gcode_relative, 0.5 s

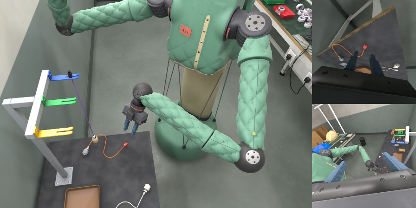R 478 -312 675, 23 90 -37, 96 -27 -5, 110. L 627 -53 82, 50 -4 -87, 8 100 0, 36. Camera 1039 359 978, -53 -34 -77, -56 83 1

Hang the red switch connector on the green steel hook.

T1 G91 G1 X0.0 Y0.1 Z0.0
T2 G91 G1 X10.3 Y0.7 Z-23.1
